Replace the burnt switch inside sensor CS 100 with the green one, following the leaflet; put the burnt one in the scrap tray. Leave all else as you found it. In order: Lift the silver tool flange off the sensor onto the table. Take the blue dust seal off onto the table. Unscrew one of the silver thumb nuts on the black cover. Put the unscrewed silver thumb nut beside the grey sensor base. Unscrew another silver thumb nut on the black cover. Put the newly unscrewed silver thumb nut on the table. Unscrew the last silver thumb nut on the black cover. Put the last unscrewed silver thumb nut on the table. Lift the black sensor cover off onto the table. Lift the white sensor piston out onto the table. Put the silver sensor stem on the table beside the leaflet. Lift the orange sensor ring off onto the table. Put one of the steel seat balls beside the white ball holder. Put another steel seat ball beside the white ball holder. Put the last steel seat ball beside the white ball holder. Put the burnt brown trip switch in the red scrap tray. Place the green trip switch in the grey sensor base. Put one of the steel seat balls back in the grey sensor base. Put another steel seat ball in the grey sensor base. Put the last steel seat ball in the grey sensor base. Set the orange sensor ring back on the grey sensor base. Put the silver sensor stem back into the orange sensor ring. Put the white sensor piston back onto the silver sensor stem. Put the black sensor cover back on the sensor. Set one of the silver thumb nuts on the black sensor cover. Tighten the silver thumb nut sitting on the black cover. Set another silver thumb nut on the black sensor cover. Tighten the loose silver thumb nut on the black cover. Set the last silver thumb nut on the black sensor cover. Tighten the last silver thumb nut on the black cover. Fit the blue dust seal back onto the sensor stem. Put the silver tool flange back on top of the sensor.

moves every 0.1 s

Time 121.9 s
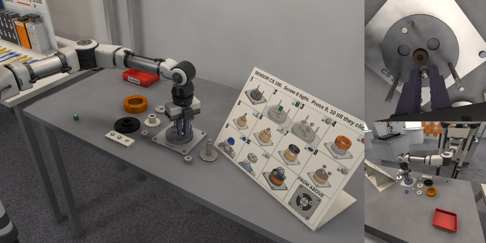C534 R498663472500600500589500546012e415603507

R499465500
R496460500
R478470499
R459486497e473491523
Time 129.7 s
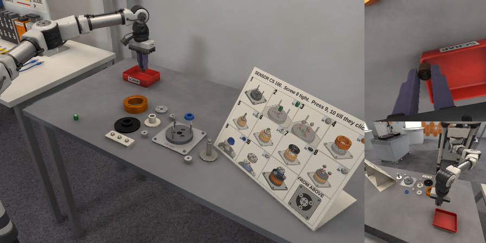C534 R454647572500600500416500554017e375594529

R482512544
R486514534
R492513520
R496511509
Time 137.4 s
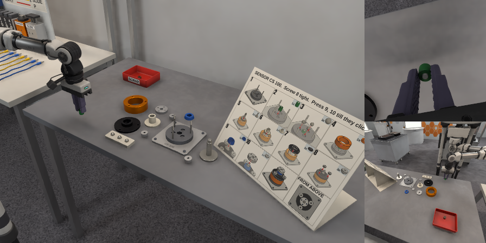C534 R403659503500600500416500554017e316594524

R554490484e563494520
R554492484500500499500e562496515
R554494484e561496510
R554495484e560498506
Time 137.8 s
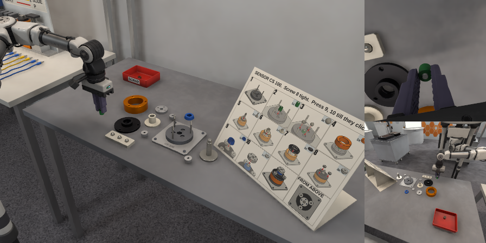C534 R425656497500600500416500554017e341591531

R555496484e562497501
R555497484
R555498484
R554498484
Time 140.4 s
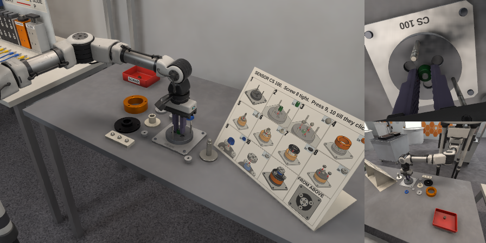C534 R495664477500600500416500554017e411599510

R500506500
R500505500
R500503500
hold
hold
R500500500
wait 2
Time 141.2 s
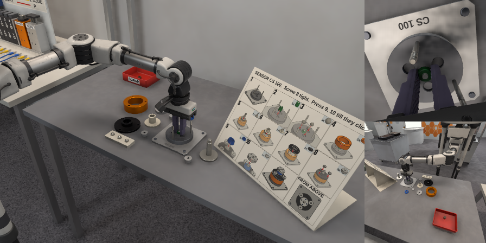C534 R495666477500600500416500554017e411600510

hold
R500500500500500500515
R500500500500500500511
hold
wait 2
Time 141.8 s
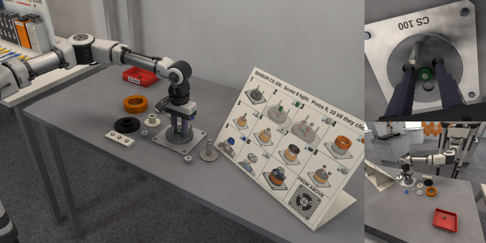C534 R495666477500600500416500554028e411600510

hold
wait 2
R500495500
R500487500
R500473500
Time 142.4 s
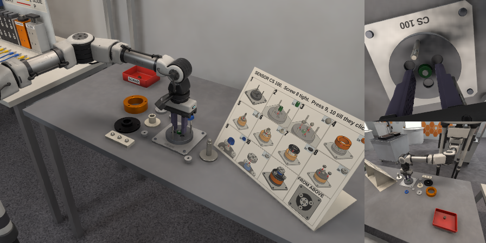C534 R495662477500600500416500554028e411599510

R498465500500503500494
R486467498500518500500e488481507
R472477495500535500500e480486514
R462489494500548500500e475496519
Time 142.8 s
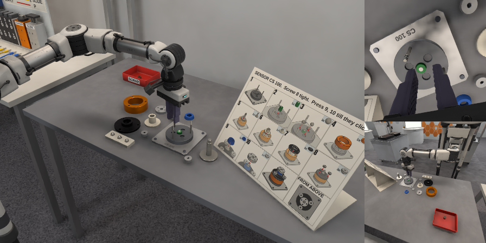C534 R490651476500600500431500572022e407593513

R459498493500553501500e474502519
R459505492500555501500e474504518
R458507492500555501500e474506517
R458509492500555500500e473510517
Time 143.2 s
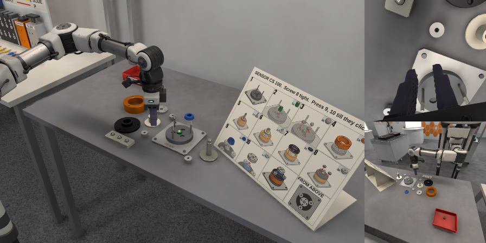C534 R473652473500600500498500600022e396594520

R458510493500554500500e474511515
R458513493500554501500e475510513
R459514493500553501500e476510511
R464517493500547501500e478511510
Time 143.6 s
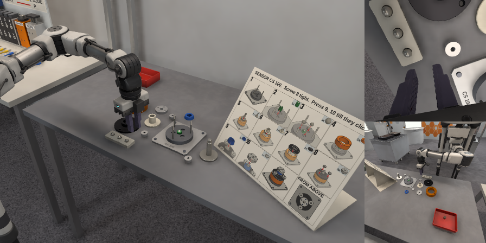C534 R455657469500600500573499568022e385598526

R472517495500537501500e484512507
R484515497500522501500e491508504
R493512499500510501500
R498507500
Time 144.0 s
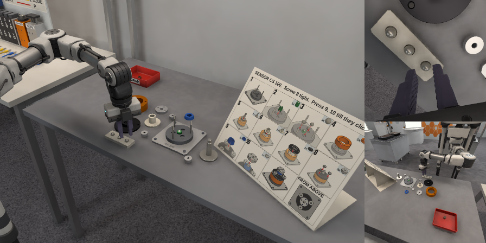C534 R449663468500600500589500546022e381602528

R500502500500500500500
hold
hold
R501505500
R501510500
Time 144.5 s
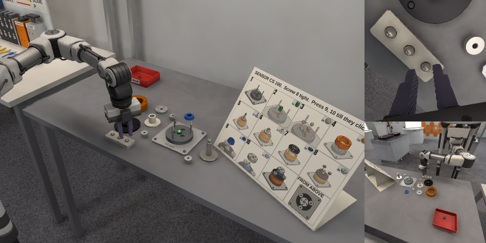C534 R449663468500600500589500545022e381602528

R500513500
R500512500
R500509500
R500505500
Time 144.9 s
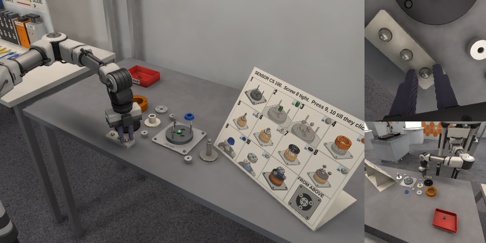C534 R449668468500600500589500545022e381605528

hold
R500501500500500500487
hold
hold
hold
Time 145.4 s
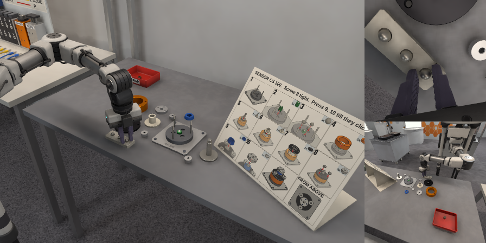C534 R449669468500600500589500545019e381605528

hold
hold
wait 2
R500497500
R500493500
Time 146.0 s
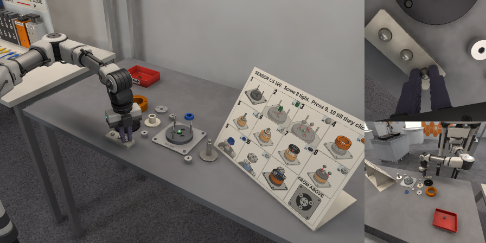C534 R449668468500600500589500545012e381605528

R500484500
R503476501
R517470501e510483496
R531469502e521482491
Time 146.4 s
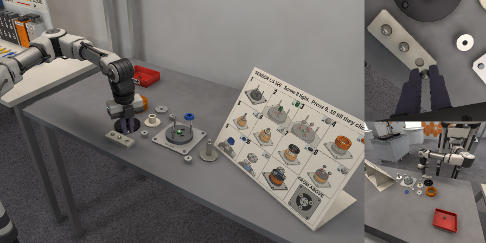C534 R453658469500600500589500546012e382601527

R544471502e529484487
R552475503e536489482
R556479504e538491479
R558482504500500499500e539493476
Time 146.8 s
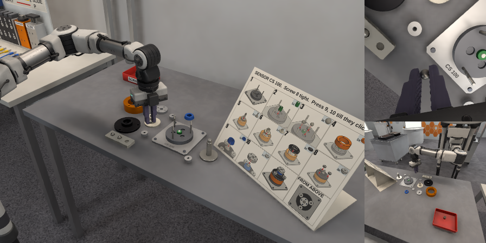C534 R471649470499600500589501546012e396596520

R558486504500500499500e538495474
R557492503e538496471
R548509503
R537526503
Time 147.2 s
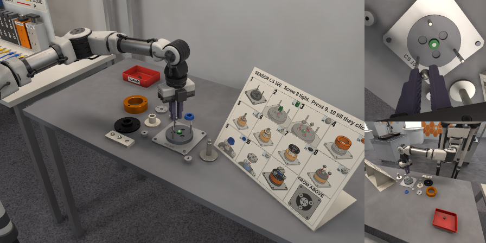C534 R494648471499600500589501545012e411595509

R520540503
R508543502e504520498
R500537500
R499525500
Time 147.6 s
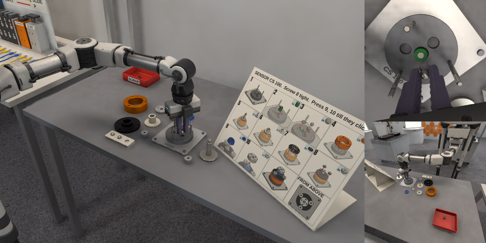C534 R498663472500600500589500545012e415602507

R500514500
R500507501
R500503500
hold
hold
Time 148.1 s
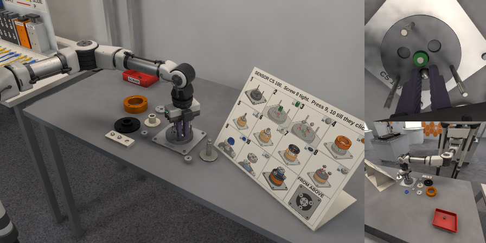C534 R498666472500600500589500545012e415605507

R500500500500500500514
R500500500500500500510
hold
hold
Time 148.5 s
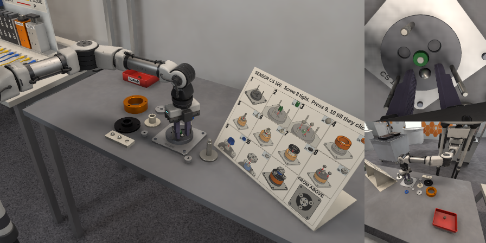C534 R498666472500600500589500545023e415605507

hold
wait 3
R500493500
R500485500
R500472500
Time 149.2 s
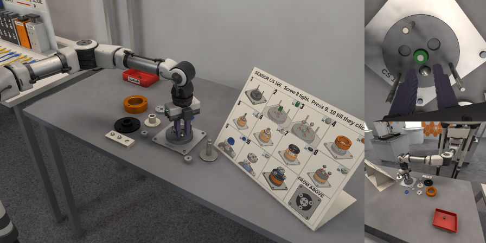C534 R498663472500600500589500545022e414603507

R500463500e499479499
R500453500e499474498
R495451500500498500500e498474499
R478466500500489500500e485482511
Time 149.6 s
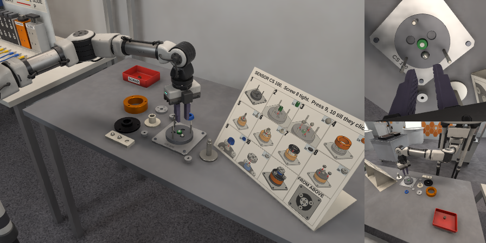C534 R497646472500600500589500546022e414595507

R461484501500479500500e471488523
R449500502500473500500
R447507502499471501500
R447513501499471501500
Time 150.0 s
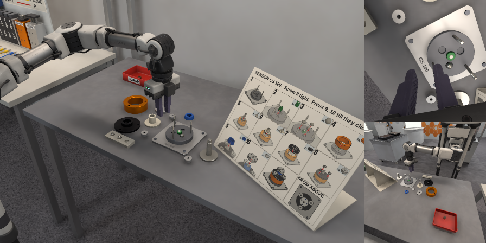C534 R482642472501600501573499569022e401592517

R448516501499471501500e461501523
R448518501500472500500
R448519502500473501500
R450523501500473501500
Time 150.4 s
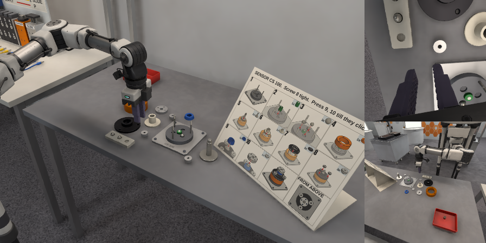C534 R459649473501600501536499593022e385593525

R453526501499475501500e464507513
R462527501499480500500
R472525501500485500500
R485519500500492501500
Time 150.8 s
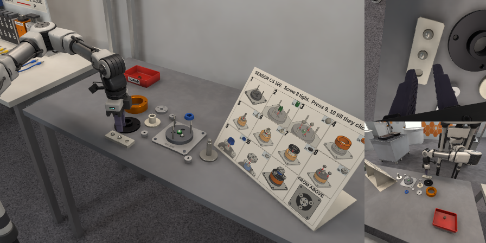C534 R443659473501600500508500600022e373596530

R494513500500497501500
R499507500
hold
hold
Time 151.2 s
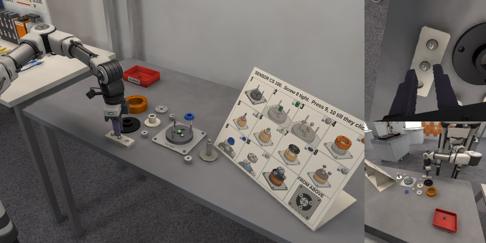C534 R442663473500600500505500600022e372598530

hold
R500505500
R500510500
R500513500
R500512500
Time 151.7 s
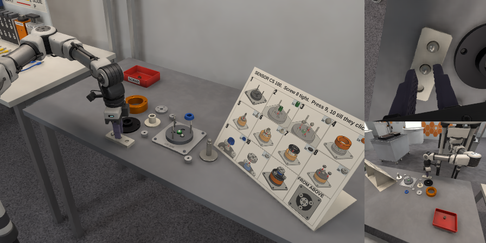C534 R442666473500600500505500600022e372600530

R500508500
R500504500
R500502500
hold
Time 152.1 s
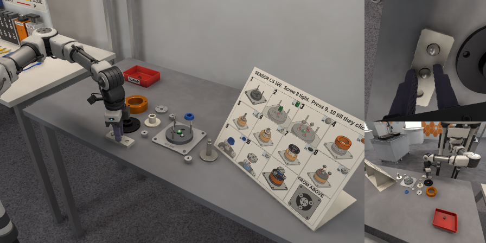C534 R442669473500600500505500600022e372601530

hold
R500500500500500500487
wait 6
R500500500500500500496
hold
hold
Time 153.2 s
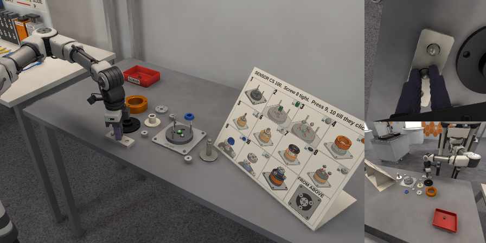C534 R442669473500600500505500600012e372601530

R500497500
R500493500e499492500
R500485500
R503479500
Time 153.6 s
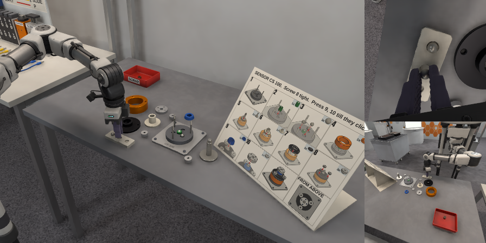C534 R442665473500600500505500600012e372599530

R516477501
R532480502
R545486504
R551491505e538497486
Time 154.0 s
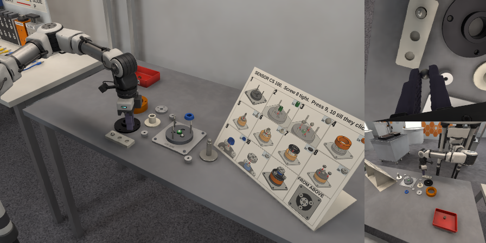C534 R455657474499600500505500600012e380596528

R554496505e539497484
R555499504
R555502504
R553506504
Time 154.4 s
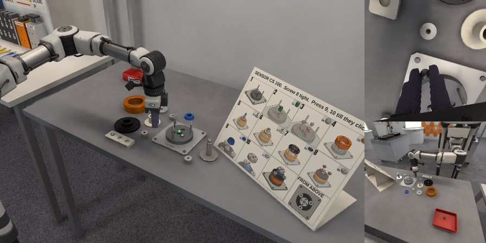C534 R477657476499600500505500600012e396596521

R547511505
R538516504e525509483
R522518503500499499500e514507490
R509517501
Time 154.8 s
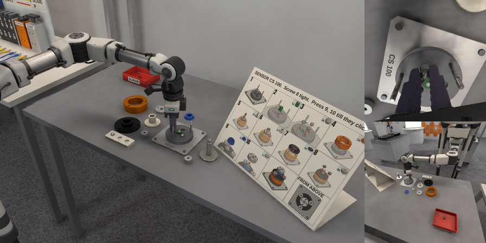C534 R490663477500600500505500600012e407600514

R501512501
R500506500
R500503500
hold
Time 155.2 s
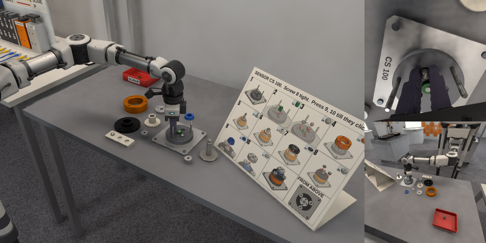C534 R490666477500600500505500600012e407602514

hold
hold
R500500500500500500515
R500500500500500500510
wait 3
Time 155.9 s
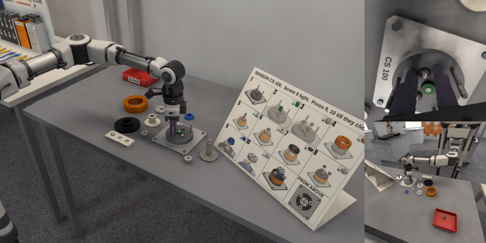C534 R490666477500600500505500600022e407602514

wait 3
R500493500
R498486500500499500500
R486481500500493500500
R472481500500486500500
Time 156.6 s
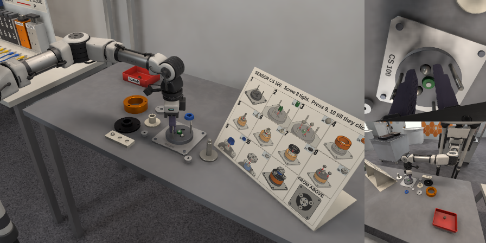C534 R488661477500600500501500600022e406600515

R459484501500479500500e470485519
R453489501500474500500
R448495501500471501500
R447498500500471501500
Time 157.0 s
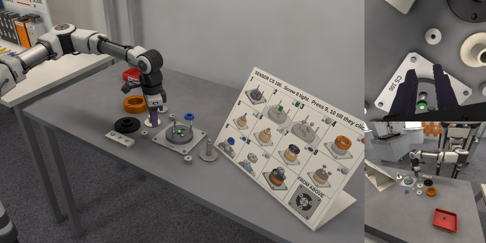C534 R470656477501600500468500595022e392595523

R447500500499471501500e458492517
R447502500499471500500
R446504501500471500500
R449507501500472501500
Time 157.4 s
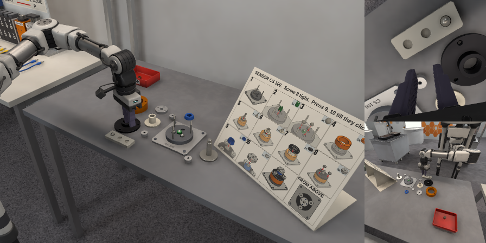C534 R449657477501600500434500575022e374592529

R456511501500476501500e465499507
R466514500499482501500e472501505
R480513500499490500500
R492510500500496500500
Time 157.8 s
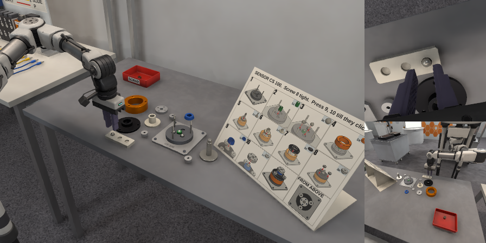C534 R435661477500600500417500555022e362593531

R499506500
R500502499500500501500
hold
R500500500
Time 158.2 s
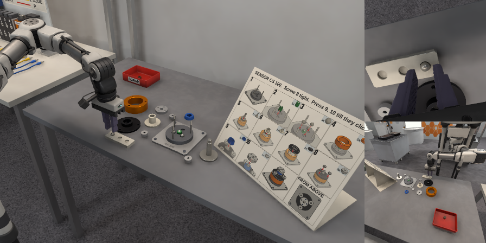C534 R434663477500600500416500554022e363594531

hold
hold
R501505501
R501511501
R501514500
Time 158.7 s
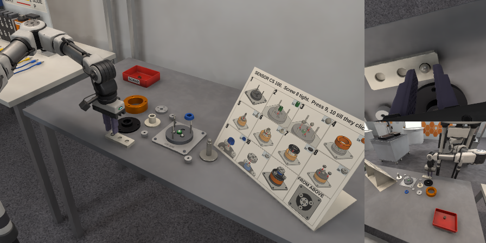C534 R435666478500600500416500555022e363595531

R500512500
R500509500
hold
R500502500
R500501500500500500487
hold
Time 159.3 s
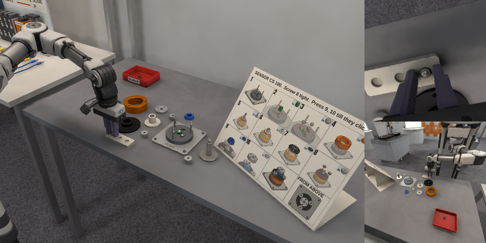C534 R435669478500600500416500555022e363597532

hold
hold
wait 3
R500501500500500500496
hold
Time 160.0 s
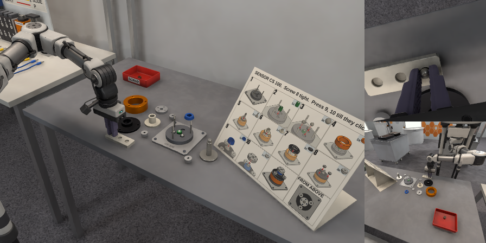C534 R435669477500600500416500555012e363597532

hold
R500498500
R500493500
R500483500
R504475501e501486498
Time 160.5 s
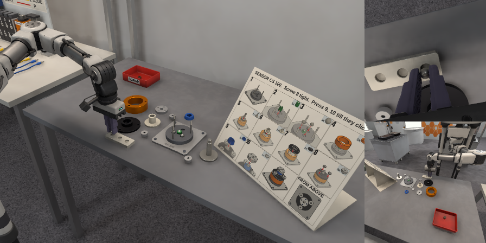C534 R435666477500600500416500555012e363596531

R518472501e512483496
R534473502
R547476502
R554478503
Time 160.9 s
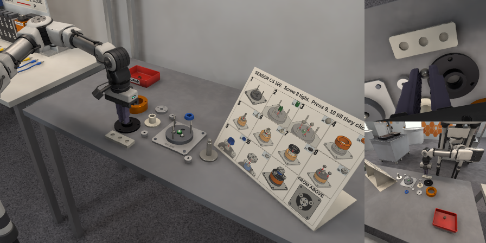C534 R449654478500600500416500555012e372590529

R557481503
R559483503e546495482
R560486503e546495479
R560488503e544496477
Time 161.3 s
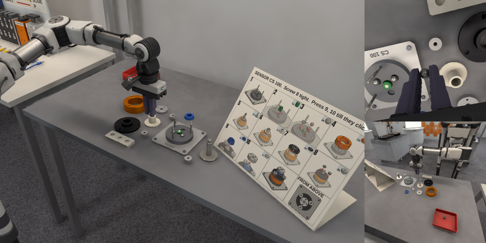C534 R470648480499600500416499554012e390589522

R560492503e544500474
R559497504e543504472
R551511503e536510475
R539526503
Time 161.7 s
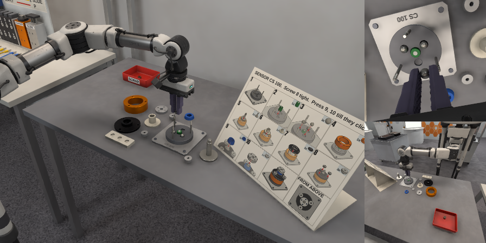C534 R495648481499600500416500555012e408590511

R522539502
R509543501
R501537501e500517502
R499525501e499510502
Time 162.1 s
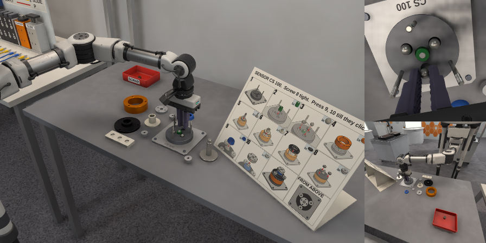C534 R498662481500600500416500555012e412599509

R499514501
R500507500
R500503500
hold
hold
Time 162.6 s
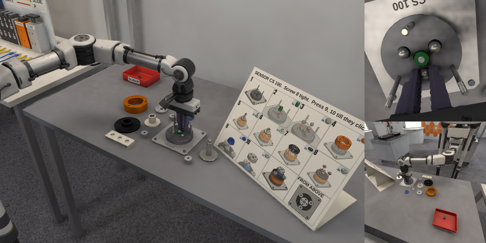C534 R498666482500600500416500555012e412600509

R500501500500500500515
R500501500500500500510
hold
hold
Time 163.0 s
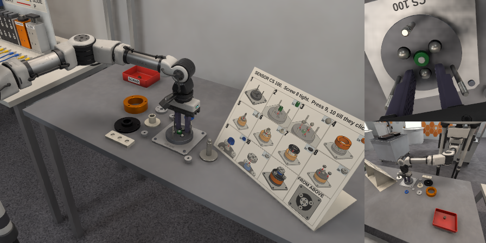C534 R498666481500600500416500555026e412600509

hold
hold
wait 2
R500493500
R500484500
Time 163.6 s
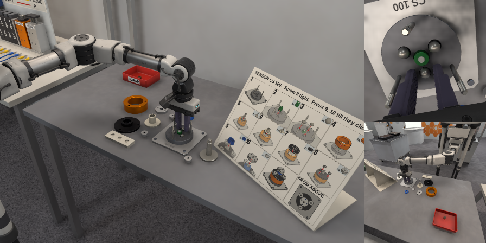C534 R498664482500600500416500555022e412600509

R500469500
R499458501e498478499
R495452505e494474501
R489454511500500500540e487475506
